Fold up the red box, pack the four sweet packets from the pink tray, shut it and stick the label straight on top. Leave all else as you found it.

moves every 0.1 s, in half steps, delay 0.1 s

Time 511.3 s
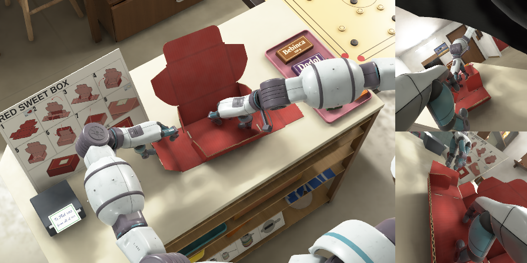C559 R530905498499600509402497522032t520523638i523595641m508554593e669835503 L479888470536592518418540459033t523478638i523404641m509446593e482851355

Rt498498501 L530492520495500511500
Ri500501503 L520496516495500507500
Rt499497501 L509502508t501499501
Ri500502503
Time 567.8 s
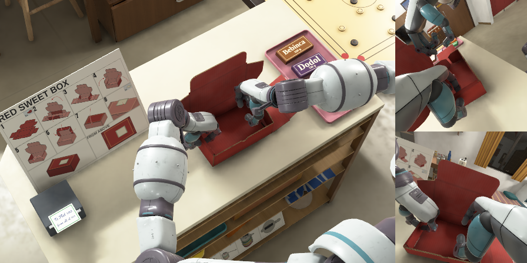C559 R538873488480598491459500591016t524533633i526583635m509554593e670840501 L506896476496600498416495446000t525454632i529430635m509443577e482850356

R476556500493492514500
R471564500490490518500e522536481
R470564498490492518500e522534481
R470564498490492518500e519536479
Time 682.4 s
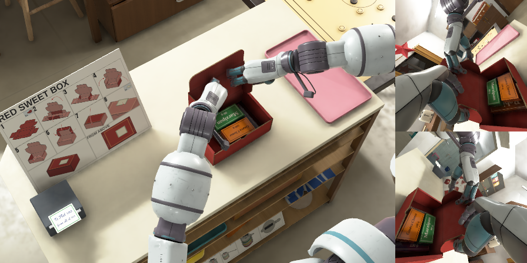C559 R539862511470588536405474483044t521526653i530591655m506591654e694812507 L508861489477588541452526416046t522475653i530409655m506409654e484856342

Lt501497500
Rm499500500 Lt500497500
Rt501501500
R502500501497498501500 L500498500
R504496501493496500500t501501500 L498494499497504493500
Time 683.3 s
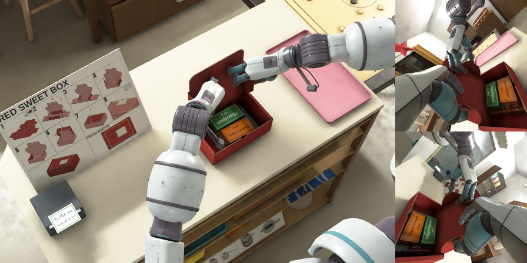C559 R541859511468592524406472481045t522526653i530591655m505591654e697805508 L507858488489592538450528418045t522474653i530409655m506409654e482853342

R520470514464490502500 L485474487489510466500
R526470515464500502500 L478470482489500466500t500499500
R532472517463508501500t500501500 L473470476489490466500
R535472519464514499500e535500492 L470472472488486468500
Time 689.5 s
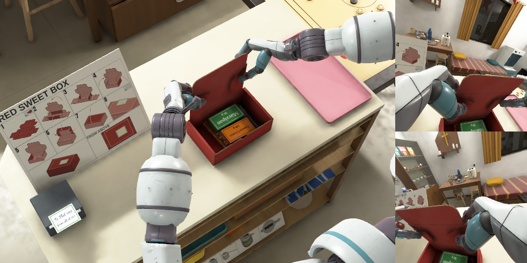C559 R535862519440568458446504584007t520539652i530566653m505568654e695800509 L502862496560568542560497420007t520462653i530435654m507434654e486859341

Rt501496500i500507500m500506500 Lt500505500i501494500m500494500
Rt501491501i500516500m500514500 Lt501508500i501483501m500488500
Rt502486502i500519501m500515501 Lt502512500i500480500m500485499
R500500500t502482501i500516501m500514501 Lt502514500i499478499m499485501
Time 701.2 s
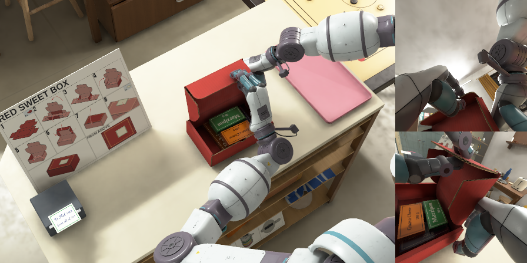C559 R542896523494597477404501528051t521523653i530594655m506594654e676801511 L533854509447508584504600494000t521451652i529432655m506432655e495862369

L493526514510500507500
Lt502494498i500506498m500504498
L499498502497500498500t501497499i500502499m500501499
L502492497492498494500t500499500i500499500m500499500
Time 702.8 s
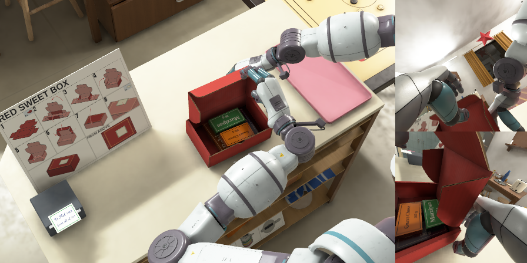C559 R542895522494598480404500528051t521523653i530594655m506594654e676800511 L543841494460563566537577448048t521477653i530409654m506408654e490856370

L485456521469498478500t500499500e495460553
L473454540469498478500e496452558
L466452549468500476500e497450561
L463464550468500476500e499454558
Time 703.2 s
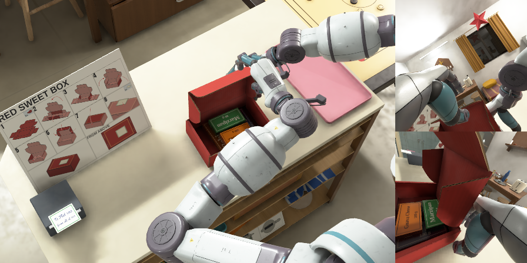C559 R542895522494598480404499528051t521523653i530594655m506594654e676800511 L539833500471582549548557433048t521476653i530408654m506408654e490847381

L462482552470500477500e502462550
L461494553470500480500
L468506543475500483500
L477506530485500487500
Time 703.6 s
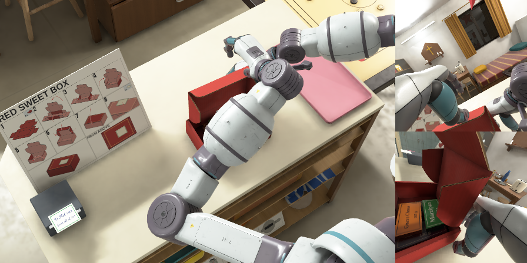C559 R542895522494598480404500528051t521523653i530594655m506594654e676800511 L533832509484594531554535423048t521476653i530408654m506408654e491840390

L487504515
L495500504498500499500
hold
L500500500
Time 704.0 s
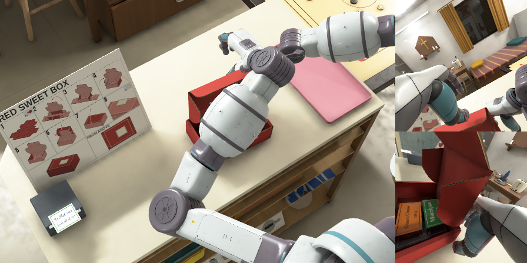C559 R542895522494598480404500528051t521523653i530594655m506594654e676800511 L531833511487595528555530422048t521476653i530408654m506408654e491840392

hold
R501500498i500499499m500499500 L500504500
R501500496500502500500 L500506500498502499500
R504500491500506500500 L500512500495506497500
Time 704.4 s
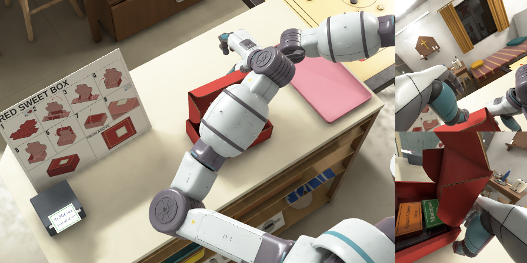C559 R542895522494598480404500528050t521523653i530593654m506593654e676800511 L531833511487595528555530422048t521476653i530408654m506408654e491840391

R507500486500510500500 L498518499492510494500
R511500484500512500500 L498524499488512492500
R512502482500512500500e509482501 L498526499488512492500
R509500484500510500500 L499530497485510490500
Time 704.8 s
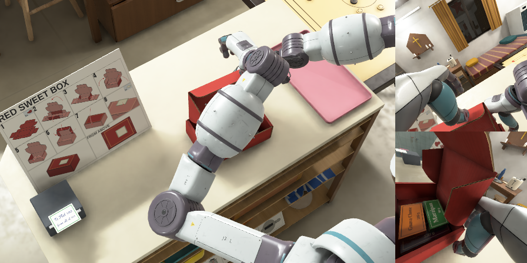C559 R544895519492598480407499535050t522523653i530593654m506593654e678797512 L531838511493597522550522416048t521476653i530408654m506408654e491841390

R506500487500508500500 L502536494479508485500e501496503
R503500492 L503540492473504483500
L504544491468500483500
L507548490468500483500
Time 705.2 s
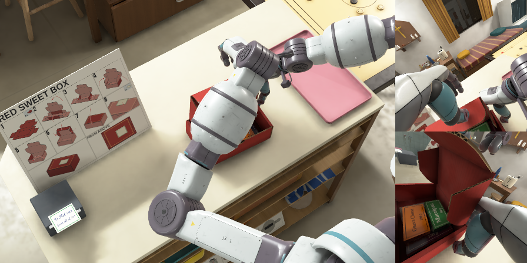C559 R545895517491598481408499539050t522523653i530593654m506593654e679796511 L532846508504600504548502412048t521476653i530408654m506408654e492840392

L506544492470500484500
L507540486482500490500
L515532471502500501500t501501501
L521530459519500511500
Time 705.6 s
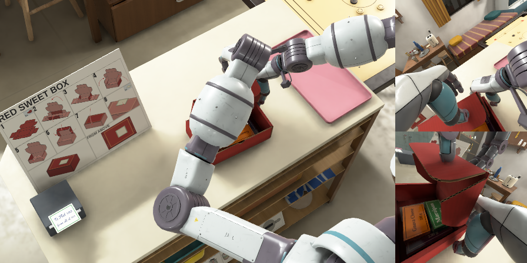C559 R545895517491598481408499539050t522523653i530593654m506593654e679796512 L534853505511599491548487413049t521477653i530408654m506408654e493843392

L525526454529500515500
L525526454532500517500e484536428
L524528458534500518500e486534429
L524530461534500518500t500499500
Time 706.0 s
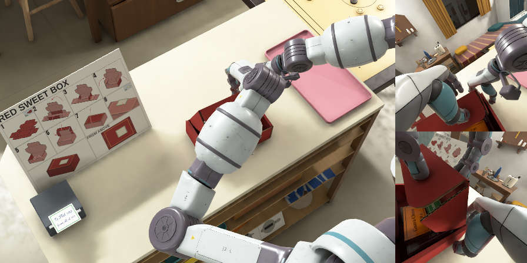C559 R545895517491598481408499539050t522523653i530593654m506593654e679796511 L539858497499599512548511413049t522477654i530408654m506408654e490850379

L523532463535500519500
L521530463535500519500
L519534465535500519500
L518532471529500518500
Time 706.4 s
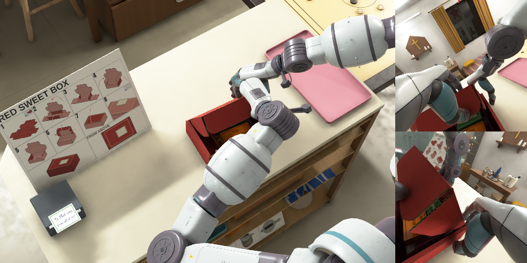C559 R545895517491598481408499539050t522523653i530593654m506593654e679796512 L542863490487593535545537419049t522476654i530408654m506407654e490859365

L513526477523502513500
L508516488514502507500t499500499m500501500e502510470
hold
hold
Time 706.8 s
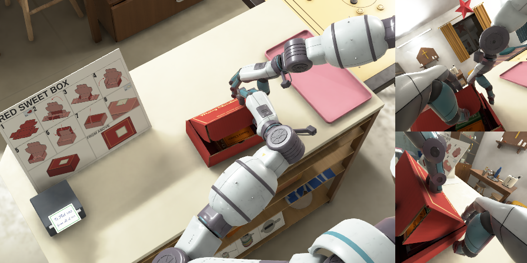C559 R545895517491598481408499539050t522523653i530593654m506593654e679796512 L544867488482588544542548423049t521477653i530408654m506407655e491862358

L500500500502500501500i500500501
hold
hold
Li501501500
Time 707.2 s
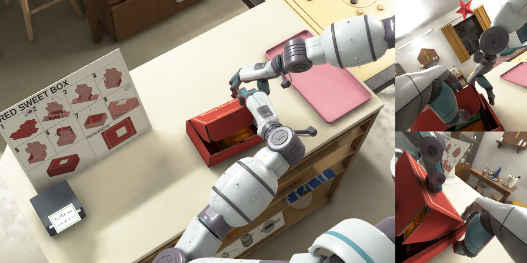C559 R545895517491598481408499539050t522523653i530593654m506593654e679796512 L544867488481587545542549423049t521477653i530407655m506407655e491862358

L500502500t500499501
L500506500502500501500
L500512500503500502500
L501520498507500505500i500501499m500501500
L501528498509500504500m500501500
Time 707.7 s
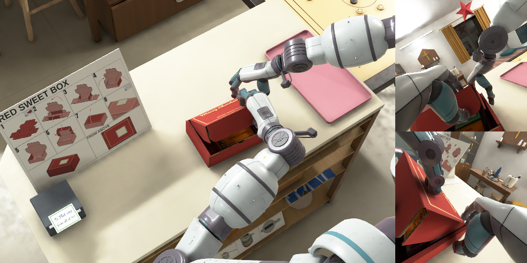C559 R545895517491598481408499539050t522523653i530593654m506593654e679796512 L544868487480586547541551424048t521476654i531408655m506408655e492863357

L501534498508500503500i499501499
L499534502502500501500
L497534505492500497500i499500500e502502501
L497534508484500491500e498494513
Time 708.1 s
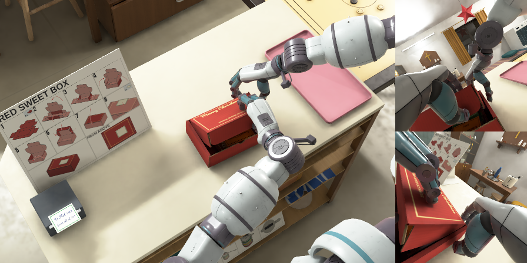C559 R545895517491598481408499539050t522523653i530593654m506593654e679796512 L544874487480586547541551425048t521477654i530409654m506408655e493866354

L498526503475498487500t500499500i500499501e496488524
L499520494467498485500t500498499e495484533
L502506487463498484500t500496499e493478539
L502498480461498486500t500495499e493478542
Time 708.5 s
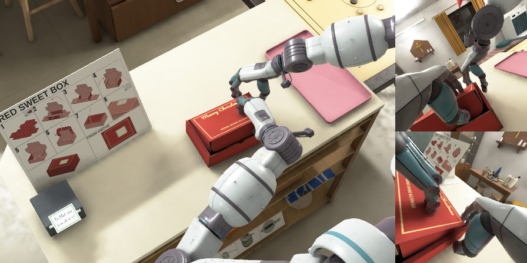C559 R545895517491598481408499539050t522523653i530593654m506593654e679796512 L545879485488595529546531417053t521479653i530407655m506405655e492863360

L505496479466498489500t500495499m500504499e497482537
L509506477471498490500t500499500m500504499
L509514480478498490500t500501501m500505499
L510516482482500490500t500502500
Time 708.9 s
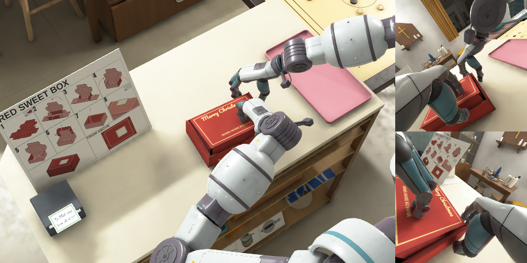C559 R545895517491598481408499539050t522523653i530593654m506593654e679796512 L546879480495599510548511413048t521475653i530408655m506407654e492860365

L511524484486500493500t500501500
L509524487487500494500
L507522490492500494500m500499500
L503514492495500497500i500501499
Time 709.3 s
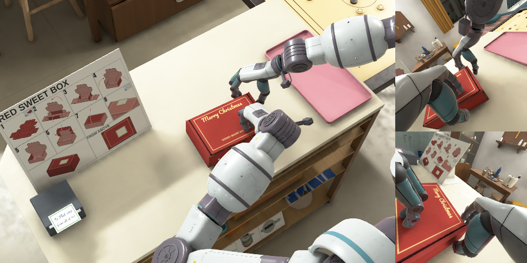C559 R545895517491598481408499539050t522523653i530593654m506593654e679796512 L548883477499600501549502413048t521476653i530407655m506410654e493862365

Lm500498500
hold
Li501501500
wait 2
L500490500i500501500
L498476499
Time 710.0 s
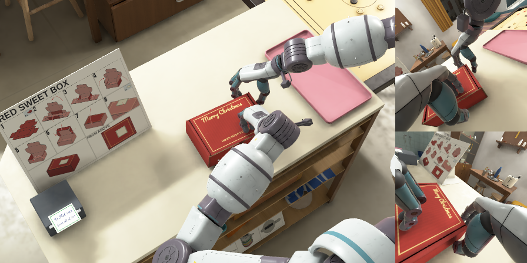C559 R545895517491598481408499539050t522523653i530593654m506593654e679796512 L548884476500600500549500413048t521476653i530408654m506408654e493862365

L488460496502500501500e485480504
L470454491503500502500e475472490
L443462480507500505500i500499500e465470456
L418474470511500505500e459470426
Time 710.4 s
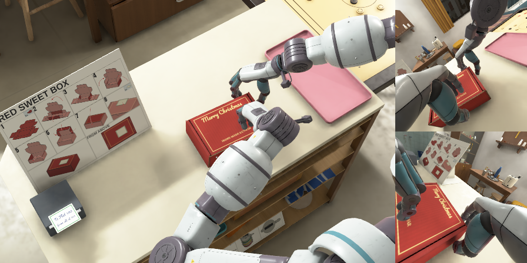C559 R545895517491598481408499539050t522523653i530593654m506593654e679796511 L544876475499600502548502413048t521476653i530409654m506408654e489857362

L405480466513500506500e455468406
L401480464513500506500e459464401
L403480465513500506500e464460400
L405480466513500506500e469458401
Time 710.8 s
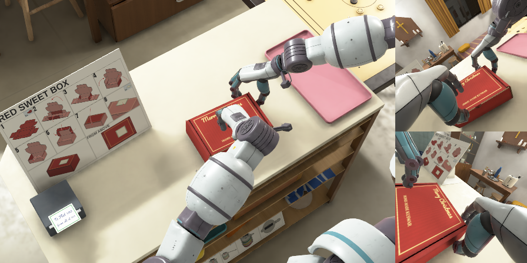C559 R544895517491598481408499539050t522523653i530593654m506593654e679796512 L525872469494599511548512413048t521476653i530408654m506408654e480850343

L403482467513500506500e474458404
L408482468513500506500e479456408
L426486473510500507500
L452490482507500505500
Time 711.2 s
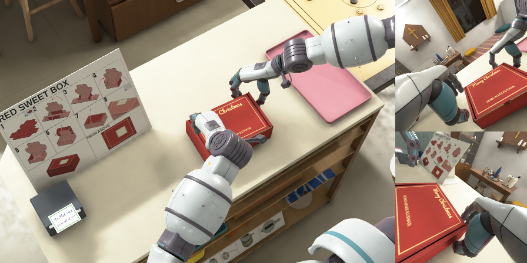C559 R545895517491598481408499539050t522523653i530593654m506593654e679796512 L506868463490598519547522415048t521476653i530408654m506408654e475841325

L477498491
L491498499
hold
hold
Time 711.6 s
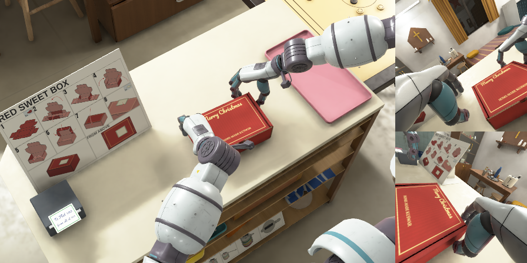C559 R545895517491598481408499539050t522523653i530593654m506593654e679796512 L501867462488597521547524415048t521476653i530408654m506408654e475840322

hold
Lt500501501i499498501
Lt500509502i498489503m500510496
Lt500522502i495476502m501527476
Lt500530499i493474499m502535453
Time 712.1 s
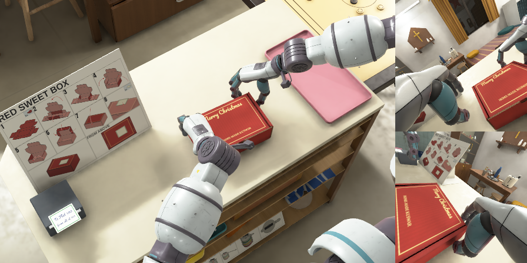C559 R545895517491598481408499539050t522523653i530593654m506593654e679796512 L501867462488597521547524415055t521482655i529399657m506415651e475840322

Lt501527497i494476496m502524448
Lm501508468
Lt500507498m501501487
Lm500500496
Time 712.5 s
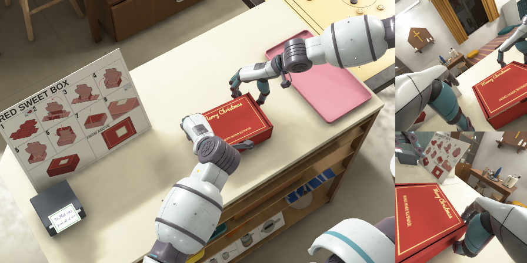C559 R545895517491598481408499539050t522523653i530593654m506593654e679796512 L501867462488597521547524415084t522512652i522372653m508445596e475840322

hold
hold
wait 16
L499502494505498503500t500493502i499503501
L499502487512498508500t500490501i499506501
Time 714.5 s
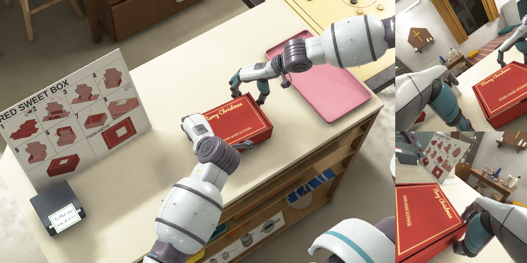C559 R545895517491598481408499539050t522523653i530593654m506593654e679796512 L501867461488597522547525415084t521512652i522372653m508445593e475840322

L500504476520496514500t500487501i500509501
L499504466526496518500t500489500i500509501
L500506461530494520500t500490500i500509500
L500506461530494523500t500490500i500510500
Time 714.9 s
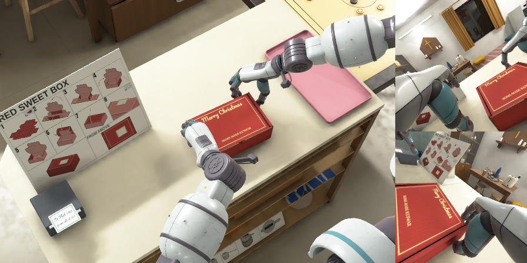C559 R545895517491598481408499539050t522523653i530593654m506593654e679796512 L500868456476590536546544422062t522497653i521384655m508445593e478842310

L501508464532494524500t500489500i500511500e523510435
L501510464532494524500t500489500i500510500
L501508464531494522500t500490500i500511500
L499510463531494522500t500491500i500511500
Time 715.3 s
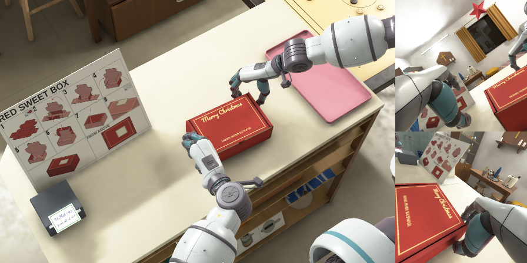C559 R545895517491598481408499539050t522523653i530593654m506593654e679796512 L499868449461575553540566436042t522484653i522398655m508445593e482844298

L498510464530494523500t500492500i500511500
L496512463530494523500t500491500i501511500
L483512461528494519500t500491500i501511500
L469514457525494517500t500491500i501511500e511486459
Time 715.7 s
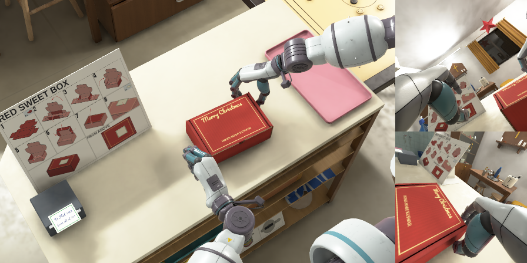C559 R545895517491598481408499539050t522523653i530593654m506593654e679796512 L497869442449557565531582453024t522473654i522412655m508445593e488847288

L442516450517494514500t500491500i501505500
L422518444510496510500t500496500i500504500
L407518438508496506500t500500499
L405518437507496505500t500496499i500507499m500500498
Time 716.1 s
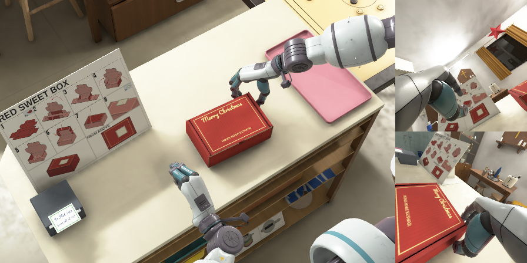C559 R545895517491598481408499539050t522523653i530593654m506593654e679796511 L483872431444546569526589462014t522466653i523418655m508445593e487835279

L402518437507494505500t500499500i500501500m501500500e483426471
L404518439507494505500t500497499i501503499m501500500
L404516439505494506500t499500500i500498500m500500501
L405518437504496505500
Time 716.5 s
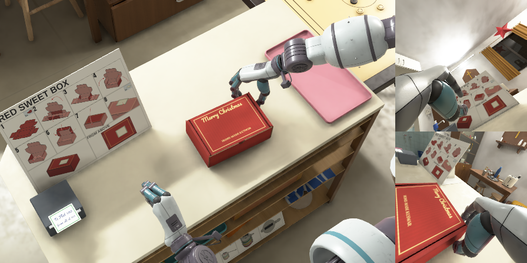C559 R545895517491598481408499539050t522523653i530593654m506593654e679796512 L463875419441541569524591467010t522464652i524422654m509445593e484821274

L402516437505494503500t500501501
L402516437505494503500
L404518439507494505500
L408518439505494506500
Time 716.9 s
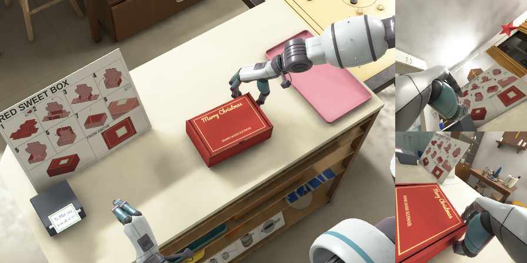C559 R545895517491598481408499539050t522523653i530593654m506593654e679796512 L443878406438537569523593471012t521465653i524420655m508445593e483813272

L420516450505496503500
L434512462503496502500
L447514471503498502500
L457514478
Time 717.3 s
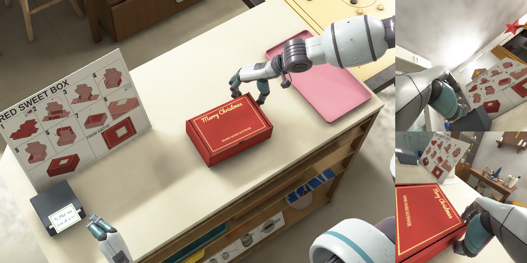C559 R545895517491598481408499539050t522523653i530593654m506593654e679796512 L429881398436533569521594474012t521465653i524420655m508445593e483812272

L460512480501498503500
L461510483501498503500
L461510483502498501500
L459510482503500502500
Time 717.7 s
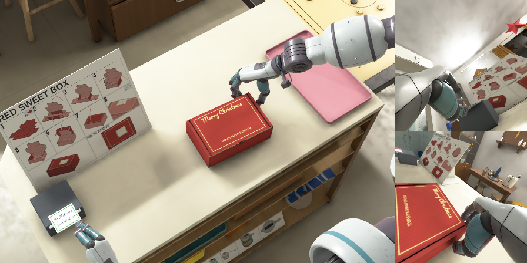C559 R545895517491598481408499539050t522523653i530593654m506593654e679796512 L421883394435531569520595475012t521465653i524420655m508445593e483814272

L460510480
L462512481
L470508487502498501500
L480506491e498506506
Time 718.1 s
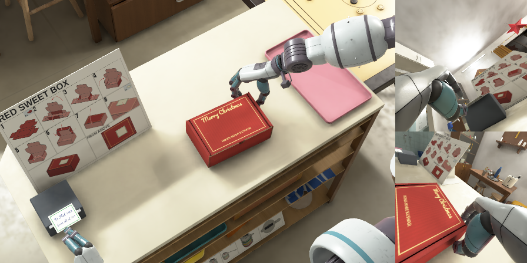C559 R545895517491598481408499539050t522523653i530593654m506593654e679796512 L413885391435530570518595477012t521465653i524420655m508445593e483816272

L491502496
hold
hold
hold
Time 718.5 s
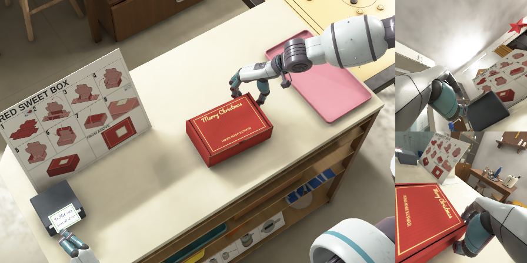C559 R545895517491598481408499539050t522523653i530593654m506593654e679796511 L412885390435529570518596477012t521465653i524420655m508445593e483816273

hold
L496500502
L491502506500502500500
L485502514
L481504521501504498500
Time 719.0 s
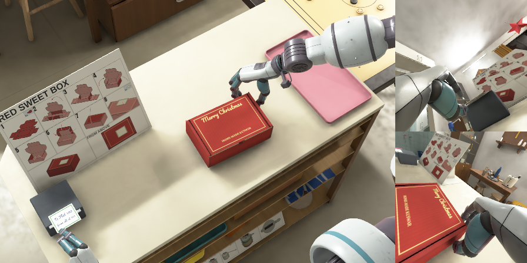C559 R545895517491598481408499539050t522523653i530593654m506593654e679796511 L410885392435529570518596477012t521465653i524420655m508445593e483818273

L477504523
L476504520501504498500
L484504516
L490502510
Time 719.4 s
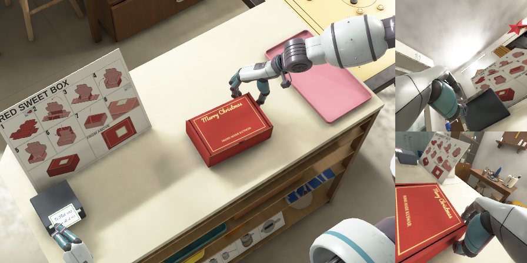C559 R545895517491598481408499539050t522523653i530593654m506593654e679796511 L406886396437529572519596477012t521465653i524420655m508445593e483823276

L495500504
hold
L500500500
Lt500495500i500502501
Lt500494500i500503501
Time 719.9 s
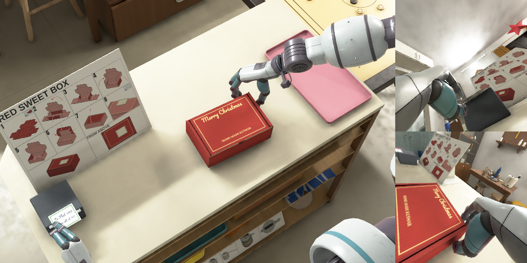C559 R545895517491598481408499539050t522523653i530593654m506593654e679796511 L406886396437529572519596477012t521464653i523420655m508445593e483823276

Lt500494500i500505500
Lt500495500i501507500
Lt500495500i501507500
Lt500495500i501506500
